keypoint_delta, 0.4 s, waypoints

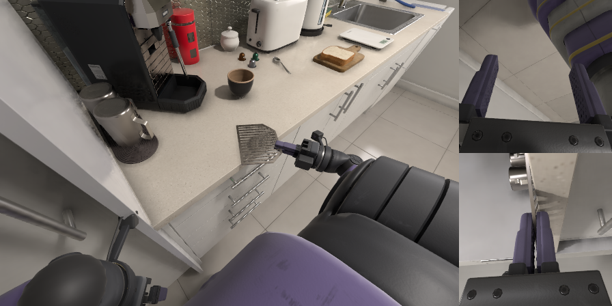R 137 377 319, -92 0 39, 0 100 0, 2. L -156 397 1, 0 100 0, 100 0 -3, 68. Camera 380, 0 79 62, 100 0 0

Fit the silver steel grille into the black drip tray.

R453423540505512514506503514 L500500500
